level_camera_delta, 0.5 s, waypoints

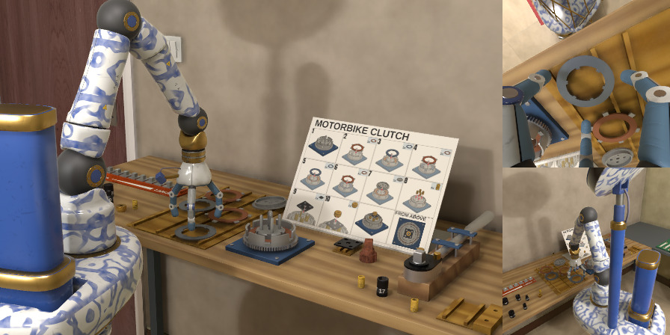R -147 641 1740, -1 100 0, 5 0 100, 110, tips 0 -63 147, 54 31 147, -55 31 147. Base. Camera 693, 0 28 96, 100 0 0

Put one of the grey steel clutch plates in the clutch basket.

R501537499500494499500t500500500i500500500m500500500
